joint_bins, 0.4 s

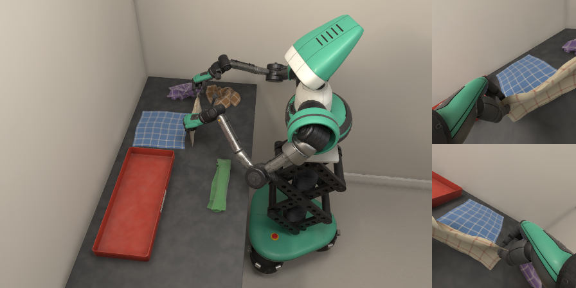R joints 36 41 -21 112 37 -76 35, 560 -203 989, 14 18 -97, 99 1 14, 0, tips 15 39 124, 16 54 125, 7 44 65, -10 43 58, -22 41 53. L joints 40 12 -36 105 10 -85 43, 557 19 965, 14 -17 -98, -99 0 -14, 0, tips 16 -39 123, 16 -55 124, 7 -45 63, -10 -43 56, -22 -41 51. Torso joints 276. Base. Camera 272 1253 2229, 9 -67 -74, -99 -13 0

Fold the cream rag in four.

128 128 128 128 128 128 128 0 128 128 128 128 128 128 128 128 128 128 128 128 128 128 128 128 128 128 128 128 128 128 0 128 128 128 128 128 128 128 128 128 128 128 128 128 128 128 128 128 128 128
